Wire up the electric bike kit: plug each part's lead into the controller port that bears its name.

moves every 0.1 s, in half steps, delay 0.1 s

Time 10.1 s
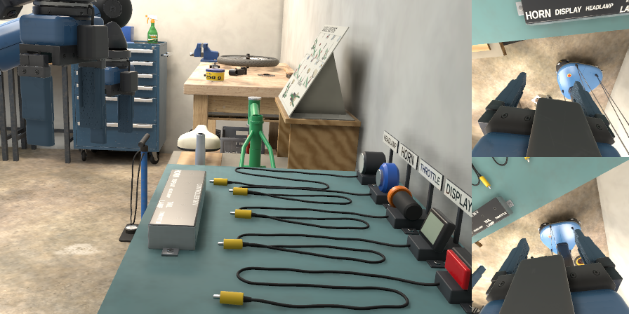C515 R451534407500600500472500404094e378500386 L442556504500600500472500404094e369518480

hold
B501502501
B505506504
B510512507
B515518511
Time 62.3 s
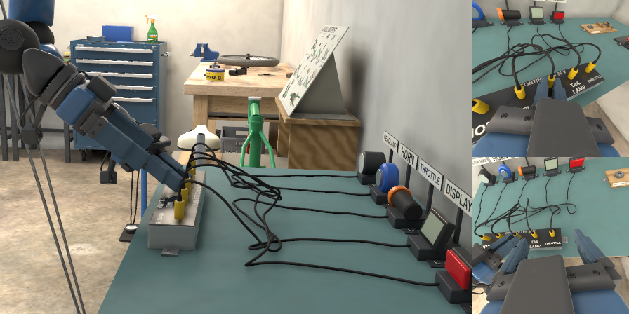C515 R467548446577563507510500400094e349498412 L479570478576543452446500416013e385515562

hold
hold
L498520504504500505500
L499508502502500501500
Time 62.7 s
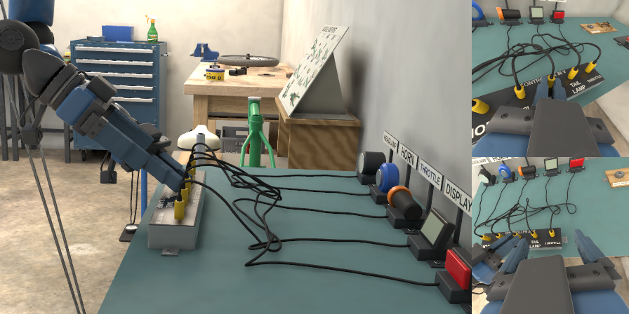C515 R467549446577563507510500400094e349498412 L479570478576543452446500416013e385515562

L500502500500500500500
L501496498
L501496498498500499500
hold
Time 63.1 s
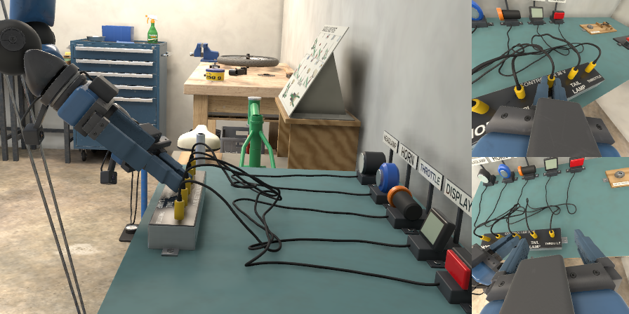C515 R468549446577563507510500400094e349498412 L479570478576543452446500416013e385515562

hold
hold
L500500500500500500500
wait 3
L500500500500500500523
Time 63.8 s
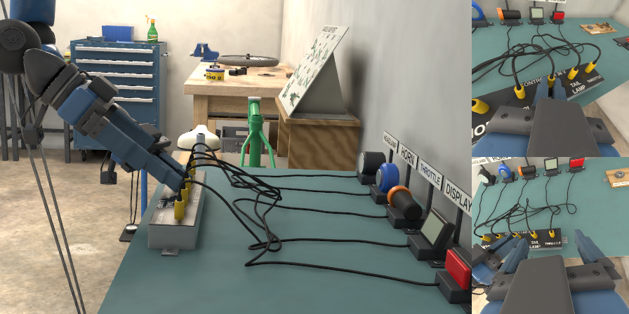C515 R468549446577563507510500400094e349498412 L479570478577542452446500416013e385515562

hold
hold
hold
L500500500
hold
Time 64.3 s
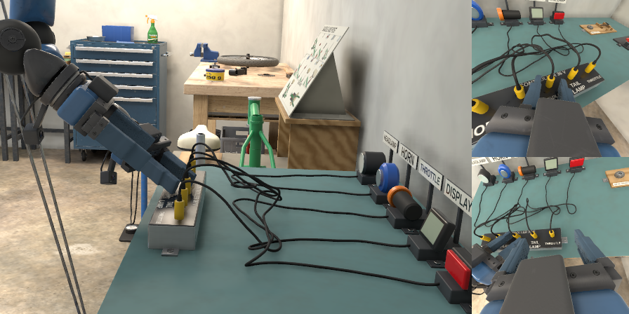C515 R468549446577563507510500400094e349498412 L479570478577542451446500416036e385515562

hold
L493488505502500501500
L482470513503500504500
L472448519506500510500
L466430521509500514529
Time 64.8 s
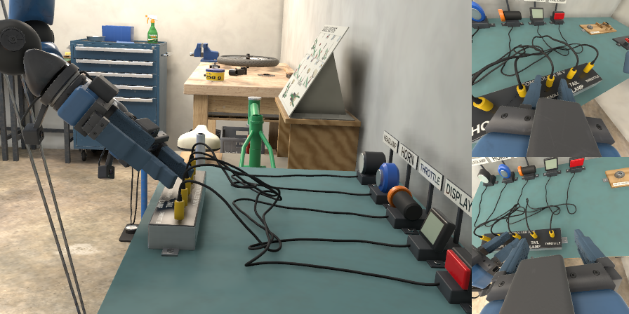C515 R468549446577563507510500400094e349498412 L477566479576544452447500416036e384514565

L466420521510500515500
L470418518511500517540
L477440513509500516540
L486472509509500514540
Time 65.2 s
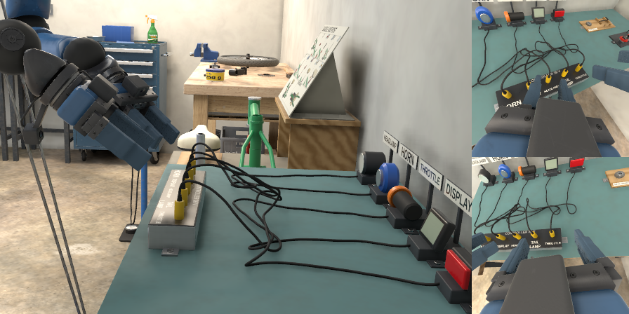C515 R468549446577563507510500400094e349498412 L470549484570556456447500415036e379511572

L494490503507500508540
L500496500503500504532
hold
hold
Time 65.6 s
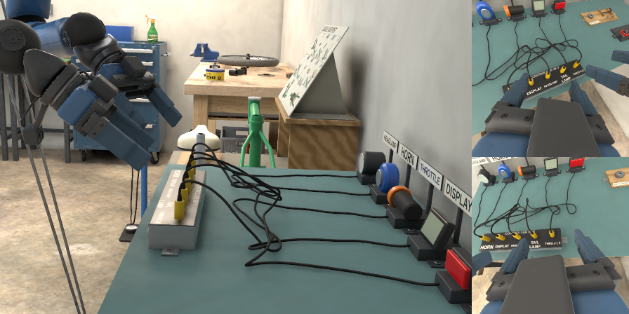C515 R468549446577563507510500400094e349498412 L468545485566563458446500416083e379511572

hold
hold
hold
hold
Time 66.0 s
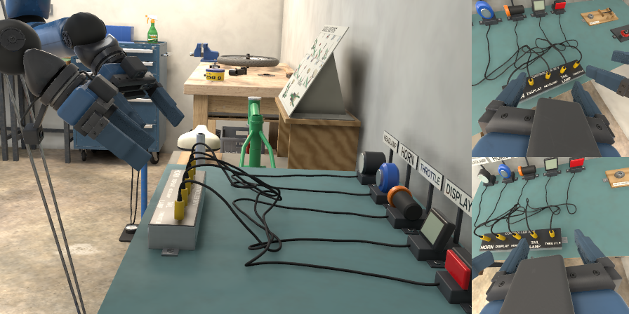C515 R468549446577563507510500400094e349498412 L468545485566563458446500416094e379511571

hold
hold
hold
hold
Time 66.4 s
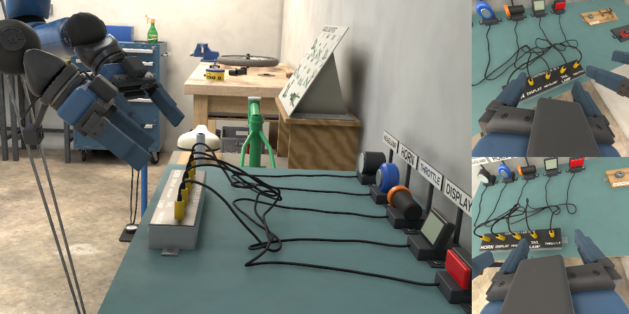C515 R468549446577563507510500400094e349498412 L468546485566563458446500416094e379511571

done
